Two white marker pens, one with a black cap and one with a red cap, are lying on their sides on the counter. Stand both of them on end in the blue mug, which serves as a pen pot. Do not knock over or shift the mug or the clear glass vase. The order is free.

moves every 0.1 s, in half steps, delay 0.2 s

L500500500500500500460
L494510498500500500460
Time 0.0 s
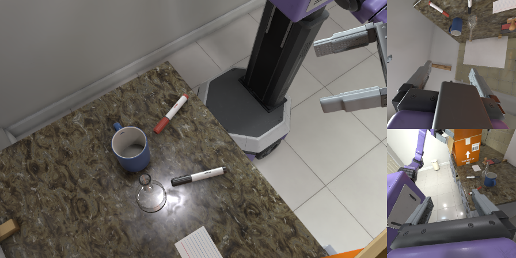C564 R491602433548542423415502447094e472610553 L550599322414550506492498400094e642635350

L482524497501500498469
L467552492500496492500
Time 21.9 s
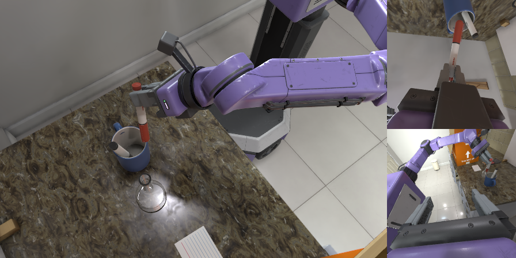C564 R491602433548542423415502447094e472610553 L476632332424560527447468421015e600607335

L473502486537470517500
L478506491531474515500
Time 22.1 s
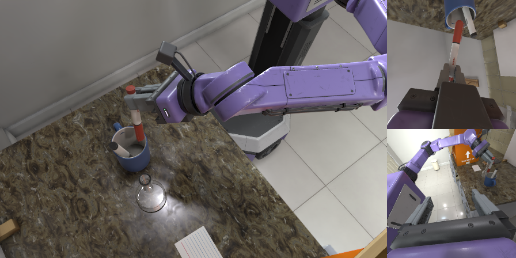C564 R491602433548542423415502447094e472610553 L474632331419553526456475414015e600609335

L480508496522480511500
L488508498513488506500
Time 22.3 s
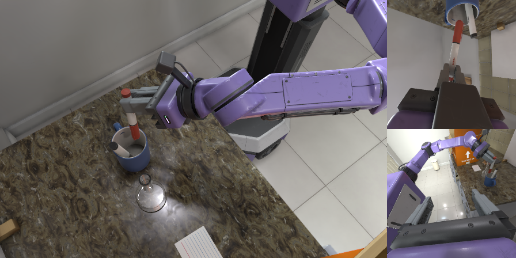C564 R491602433548542423415502447094e472610553 L472632329415547524464482409015e600611334

L494504500507494504500
hold
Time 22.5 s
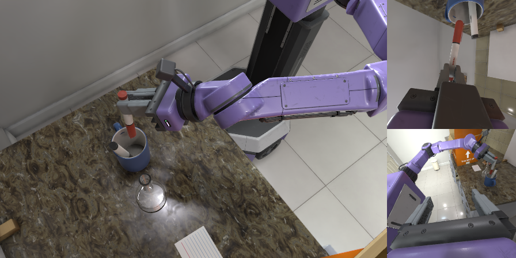C564 R491602433548542423415502447094e472610553 L470632329412543522469486406015e601612334

hold
L500500500
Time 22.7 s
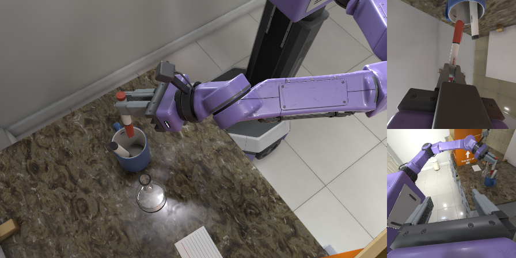C564 R491602433548542423415502447094e472610553 L470633329412542522471488405015e601612334

hold
L500502500
L500516500498500499500
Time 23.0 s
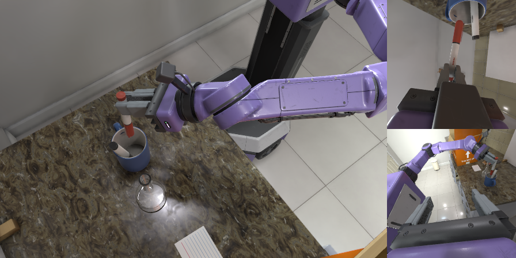C564 R491602433548542423415502447094e472610553 L470633329411541522471488405015e601613334

L500534500
L500564500
L499588502498500499500
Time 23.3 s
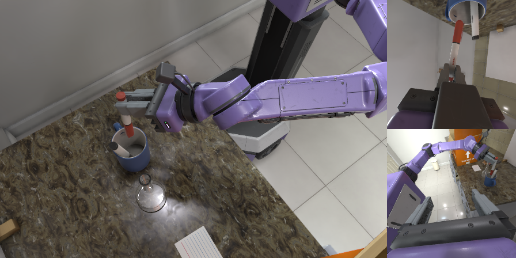C564 R491602433548542423415502447094e472610553 L470633329412541522471488405015e601613334

L499600502
L500596500
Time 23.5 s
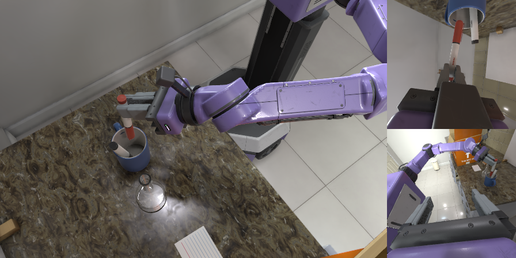C564 R491602433548542423415502447094e472610553 L470637329412541522471488405015e601614334

L500580500
L500562500
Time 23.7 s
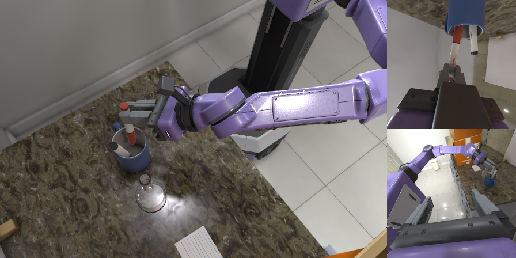C564 R491602433548542423415502447094e472610553 L470644329412542522471487405015e601617333

L500546500
L500534500
